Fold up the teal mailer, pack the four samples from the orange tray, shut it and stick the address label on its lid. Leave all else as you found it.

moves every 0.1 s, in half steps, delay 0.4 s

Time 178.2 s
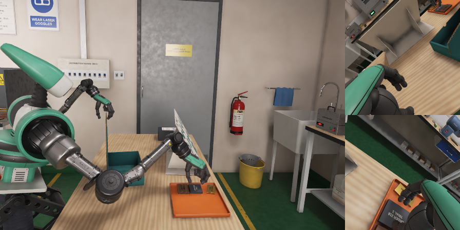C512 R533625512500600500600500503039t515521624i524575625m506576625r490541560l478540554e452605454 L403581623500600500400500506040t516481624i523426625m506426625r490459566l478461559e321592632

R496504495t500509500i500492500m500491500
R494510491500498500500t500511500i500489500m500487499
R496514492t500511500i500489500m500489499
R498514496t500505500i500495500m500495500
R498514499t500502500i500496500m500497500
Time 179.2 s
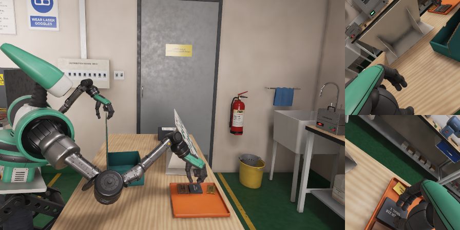C512 R532626511499600500600501504016t515531624i524562625m506562625r490540566l479539560e452605452 L403581623500600500400500506040t516481624i523426625m506426625r490459566l478461559e320592632

Rt500508498i499496499m499496499r500500497l501501498
Rt500498501i500501501m500501501r500500501l500500501
R500500500t499495502i500503501m500503501l500500501
Rr500500502
R500502500r500500501l500500501
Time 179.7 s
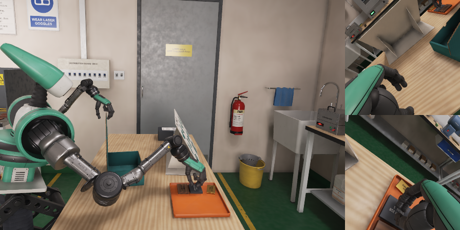C512 R532630511499600500600501504008t516536623i523559625m506559624r490540565l479539559e451606452 L403581623500600500400500506040t516481624i523426625m506426625r490459566l478461559e320592632

R500504500
hold
R498504499
R498504499
R500504493
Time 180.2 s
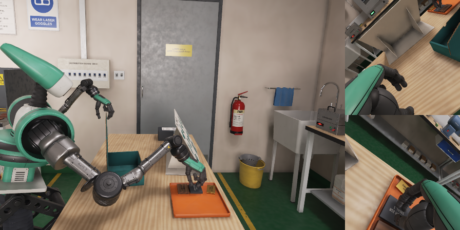C512 R532630511499600500600501504011t515534624i523560625m506560625r490540566l478540559e451606452 L403581623500600500400500506040t516481624i523426625m506426625r490459566l478461559e320592632

R502504480
R503504468
R504506463
R504504463t499499500
R503504465
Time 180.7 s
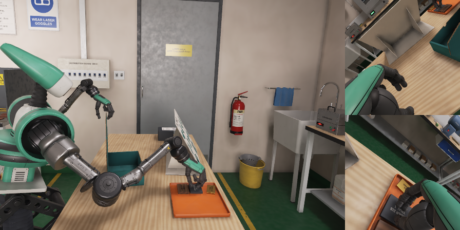C512 R532631511499600500600500504012t515533624i523560625m506560625r490540566l478539560e450607451 L403581623500600500400500506040t516481624i523426625m506426625r490459566l478461559e320592632

R504504463t498498500
R504504463
R503504465t497498500
R503504465t498499500
R501502474t500500501
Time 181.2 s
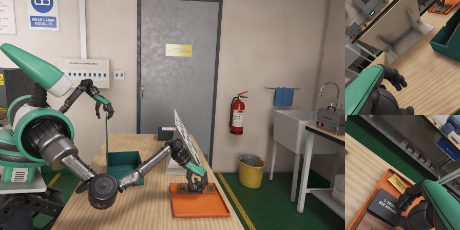C512 R533631503500600500600500504011t516534624i523560625m506560625r490540566l478539560e449606445 L403581623500600499400500506040t516481624i523426625m506426625r490459566l478461559e320592632

R500500486t501501500
hold
hold
hold
R500482500t500496500i500504500m500504500
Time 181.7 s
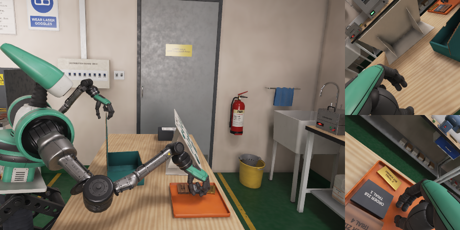C512 R533632495500600500600500504013t514532624i523560625m506560625r490540566l478539560e446604440 L403581623500600500400500506040t516481624i523426625m506426625r490459566l478461559e321592632

R500464500t500490500i500510500m500510500
R500450500t500485500i500515500m500515500
R500452500t500483500i500517500m500517500
R500454500t500482500i500518500m500517500
R500458500t500484500i500515500m500515500
R500470500
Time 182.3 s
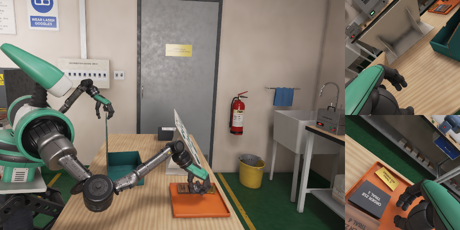C512 R533628494500600500600500504019t515530624i523564625m506564625r490540566l478539560e447604440 L403581623500600500400500506040t516481624i523426625m506426625r490459566l478461559e320592632

hold
hold
hold
hold
R471504531498498499500t500507500i500494500m500494500
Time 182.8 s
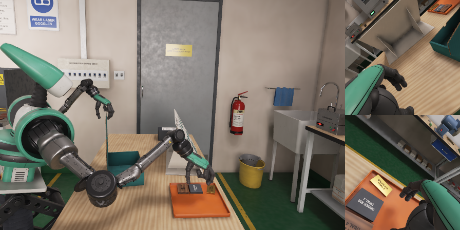C512 R533618494500600500600500504068t515506624i523588625m506588625r490540566l478539560e450601441 L403581623500600500400500506040t516481624i523426625m506426625r490459566l478461559e320592632

R443510563t500513500i500488500m500489500
R425516582500498500500t500513500i500487500m500488500
R430518578500498500500t500511500i500488500m500488500
R450532553500498500500t500510500i500488500m500488500
R475544529t500509500i500488500m500489500
R491542509t500509500i500488500m500489500
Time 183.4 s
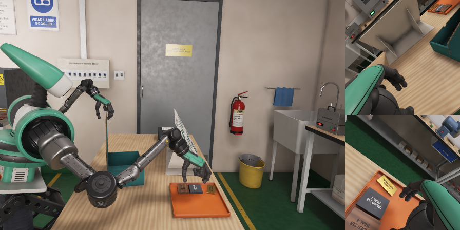C512 R530618498500600500600500505065t515507624i523586625m506587625r490540566l478539560e449602442 L403581623500600500400500506040t516481624i523426625m506426625r490459566l478461559e320592632

R498528503t500510500i500495500m500496500
R500516500t500506500i500496500m500495500
R500514500t500504500m500496500
Rm500499500
Rt501509498i500495499m500496499r500501498l501500498
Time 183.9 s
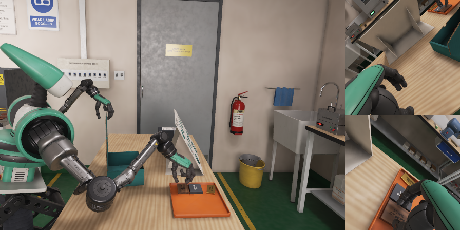C512 R518627512500600500600500506026t515525624i523565625m506566625r490540566l478539560e447608445 L403581623500600500400500506040t516481624i523426625m506426625r490459566l478461559e320592632

Rt500502500i500499500m500499500r500501500l501500500
Rt500507498i500497499m500496499r500500499l501500499
Rt499497501i500502501m500501501r500500501l500500501
R500500500
R500504500
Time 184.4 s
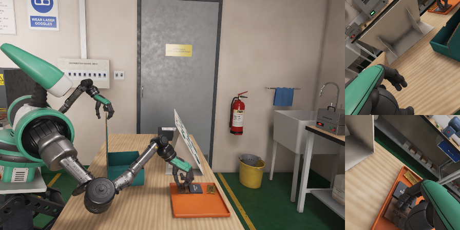C512 R518630512500600500600500506013t515533624i523560625m506562625r490540566l478539560e446609444 L403581623500600500400500506040t516481624i523426625m506426625r490459566l478461559e320592632

R500508500i500501500
R500508500
R498510499
hold
R500510493t501499500
R501510481i500500499
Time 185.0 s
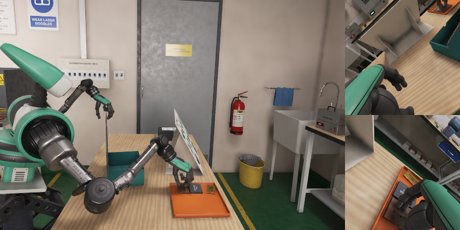C512 R518630512500600500600500506012t515534624i523560626m506561626r490540566l479539560e446609444 L403581623500600500400500506040t516481624i523426625m506426625r490459566l478461559e320592632

R502510470
R503510465
R503508465t497498501
R503510465i500500501
R503510465t498501499m500498499
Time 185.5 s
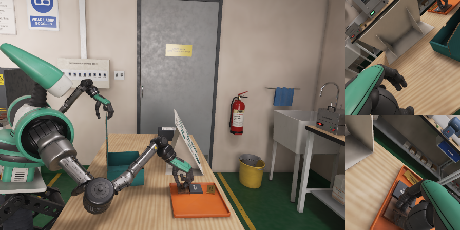C512 R518630511501600500600499506012t517534624i524560625m506561625r490540566l479539560e445609443 L403581624500600499400500506040t516481624i523426625m506426625r490459566l478461559e320592632

R501510467t498506498i500498499m500497498r500500497l500500498
R503510465t498504499i500498499m500498499
R503508465t499502500r500500497l501500497
R503508465t499500500r500500497
R500508466l501500498
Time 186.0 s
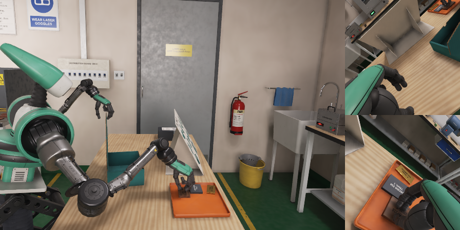C512 R519630503501600500600499506011t517535624i524561626m506560625r490540566l479539560e443607437 L403581623500600499400500506040t516481624i523426625m506426625r490459566l478461559e320592632

R500508473t499498500i500501500r500501498l500501498
R500508486t499497501i500502501
R500508493m500501501r500501500
Rr500500501l500499501
hold
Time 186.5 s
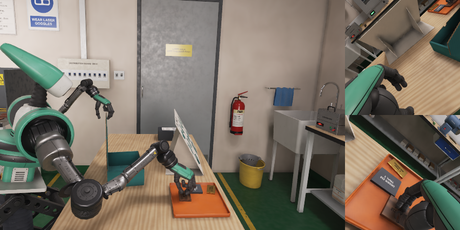C512 R519631495501600500600499506004t516539623i524558624m506558624r490540562l479540556e440604431 L403581623500600499400500506040t516481624i523426625m506426625r490459566l478461559e320592632

R501498498500500500500t499497501
R501484498t499490502i501509501m500508501r500500501l500500501
R501466498t499477502i501518501m500518501r500500502l500500502
R498450496t499471501i500525501m500524501r500499503
R499444492t500476500i500521500m500520500r500499503
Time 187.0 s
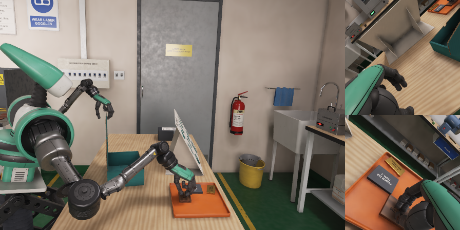C512 R519630493501600500600499506005t516538623i523559625m506559625r490541562l478539556e439604429 L403581623500600499400500506040t516481624i523426625m506426625r490459566l478461559e320592632

R500444490m500514499r500500502l500500502
R501450491t500495499i500505499
R501466496l501500501
R500486497
hold
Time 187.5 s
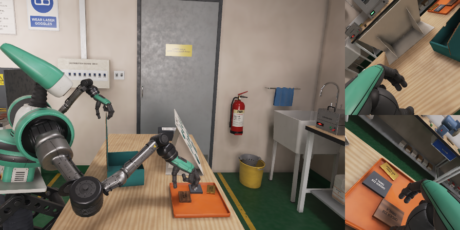C512 R519621492501600500600499506062t515508625i524585626m506584626r490540565l478539558e441601429 L403581623500600500400500506040t516481624i523426625m506426625r490459566l478461559e321592632

hold
hold
R499530504500500503500t500502500i500499500m500499500
R500560510t500507500i499496500m500497500r500500499l500500499
R499580512t500502500i500499500m500499500r500500501l500499500
R500574510t500507500i500496500m500496500r500500499l500500499
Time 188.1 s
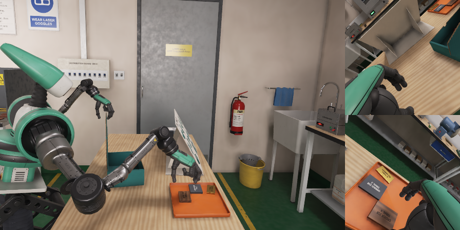C512 R519615491501600500600499506068t515506624i524588625m506589625r490540566l479539559e442599429 L403581623500600500400500506040t516481624i523426625m506426625r490459566l478461559e320592632

R500560507t500498500i501500500m500499500r500500501l500500501
R499540504500500500500i499500500
R499520502i500501500
R498506499
hold
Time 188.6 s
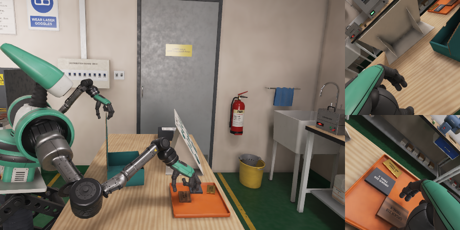C512 R519628493499600500600500506062t515510624i524586625m506587625r490540566l479539559e440604430 L403581623500600500400500506040t516481624i523426625m506426625r490459566l478461559e320592632

Rt500503500i500497500m500497501
Rt500509500i500491500m500492501
Rt500512500i500488500m500488501
Rt500511500i500489500m500488500
Rt500503500i500495500m500495500
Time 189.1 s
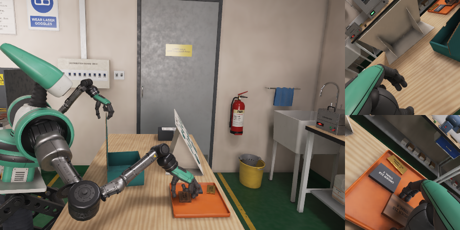C512 R519633493500600500600500506062t515508624i524586625m507586625r490540566l479539560e439605430 L403581623500600500400500506040t516481624i523426625m506426625r490459566l478461559e320592632

Rt500499500i500499500
Rt500505499i499497499m500497499r500500499l500500499
Rt501511498i499494499m500495499r500500497l500500497
Rt501515498i499493499m499494499l501500497
R500504500r500500497
R500502500t501515498i499492499m499493499r500500497l501501498
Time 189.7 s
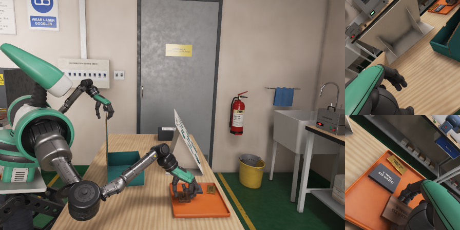C512 R519633493500600500600500506046t515515625i524576626m507576625r490540566l479539560e439605430 L403581623500600500400500506040t516481624i523426625m506426625r490459566l478461559e320592632

R500498500l500500498
R500492500r500500497l500500498
R500482500r499500497l500500498
R498470499
R498456499r500501497l500501498
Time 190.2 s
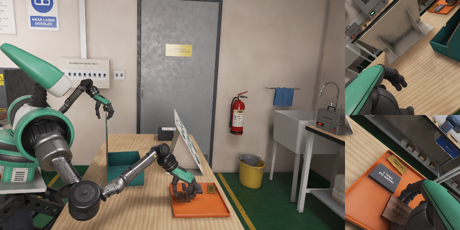C512 R519633493500600500600500506043t515517624i524575625m506576625r491540562l479540556e439605430 L403581623500600500400500506040t516481624i523426625m506426625r490459566l478461559e320592632

R500446500
R500458500
R500482500m500493498r499501499l500501498
hold
hold
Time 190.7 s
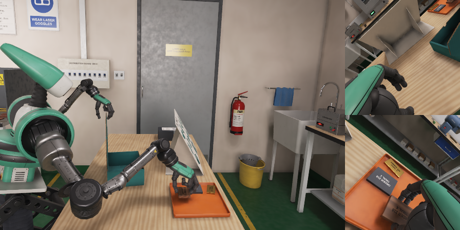C512 R519626493500600500600500506043t515517624i523575625m506575625r490541558l479540553e440604430 L403581623500600500400500506040t516481624i523426625m506426625r490459566l478461559e320592632

Rr500501499
R493476503
R484432508500498500500
R475408514500490500500
R465418519500476500500
R462446522499466502500
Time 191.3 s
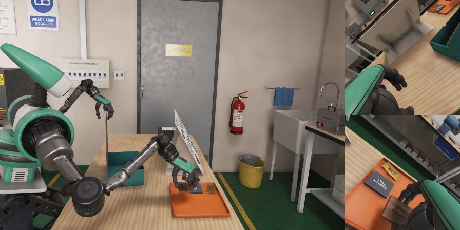C512 R519623493499600500600501506043t515517624i523575625m506575625r490542557l478541551e442602431 L403581623500600500400500506040t516481624i523426625m506426625r490459566l478461559e320592632

R463472521500460500500
R469488520500458500500
R468498517500458500500
R470498518500460500500
R470498518500460500500t500515498
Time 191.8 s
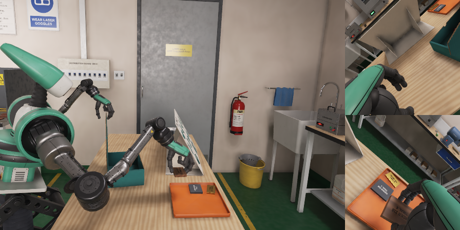C512 R513606497499600500598501520043t515517624i523575625m506575625r490542556l478541551e445598431 L403581623500600500400500506040t516481624i523426625m506426625r490459566l478461559e320592632

R469498520502458501500
R467500518500458503500
R470500518502458501500
R470498518500460500500
R469498520500460500500
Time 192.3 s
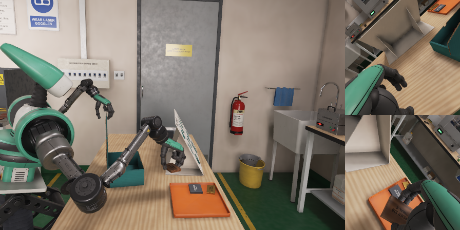C512 R505605502500600499585500553043t515517624i523575625m506575625r490542556l478541551e443598429 L403581623500600499400500506040t516481624i523426625m506426625r490459566l478461559e320592632

R467498518500458500500
R466498520500458500500
R465498522500458500500
R463498525502460501500
R459498527502460501500
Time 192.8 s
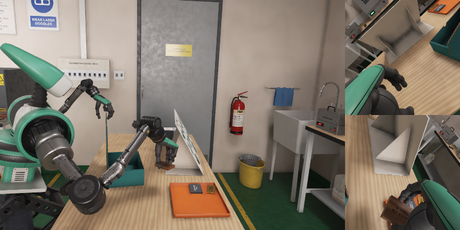C512 R497604507500600499561501579043t514517624i523575625m506575625r490542556l478541551e442600429 L403581623500600500400500506040t516481624i523426625m506426625r490459566l478461559e320592632

R455500529500458500500
R452500533500458500500
R449500535499458502500
R445498540499460502500
R440500543502460501500
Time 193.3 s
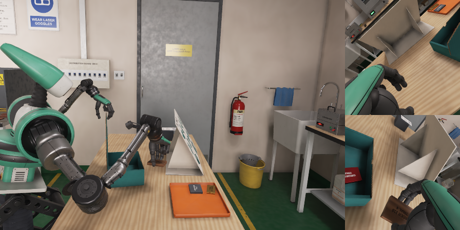C512 R488604513500600500529500596043t514517624i523575625m506575625r490542556l478541551e443601432 L403581623500600500400500506040t516481624i523426625m506426625r490459566l478461559e320592632

R439500545502458501500
R436500545500458500500
R435500547500458500500
R435506547500460500500
R435512547502460501500
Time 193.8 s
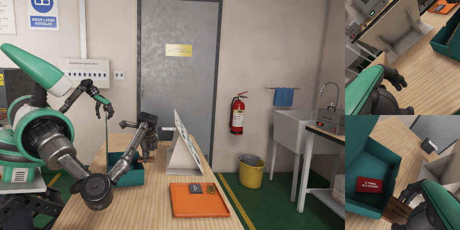C512 R475604522500600499493501600043t514517624i523575625m506575625r490542556l478541551e447602438 L403581623500600500400500506040t516481624i523426625m506426625r490459566l478461559e320592632

R442532540502464501500
R454564534502470501500
R471592521500480500500
R486604510
R496592502
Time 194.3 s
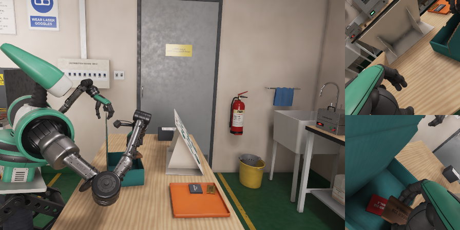C512 R459606534500600499458501591043t514517624i523575625m506575625r490542556l478541551e451605450 L403581623500600500400500506040t516481624i523426625m506426625r490459566l478461559e320592632

R500566500
R500534500
R500512500
hold
hold
